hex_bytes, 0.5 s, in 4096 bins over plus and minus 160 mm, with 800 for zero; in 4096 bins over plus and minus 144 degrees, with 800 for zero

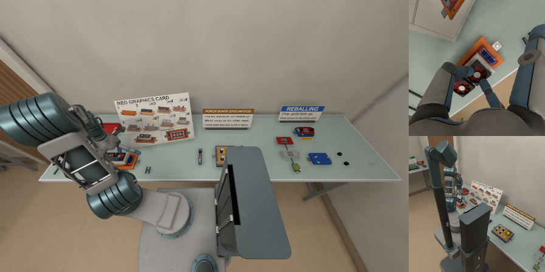R -481 659 385, 0 100 0, 0 0 -100, 24, tips 0 -22 158, 124 0 138, 0 21 157, -124 0 138. Base. Head -90 52. Camera 746, 0 79 62, 100 0 0

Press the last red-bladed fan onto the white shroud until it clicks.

8008057D3800800800D6D8007EF806800800800800802809800800800800800800800800
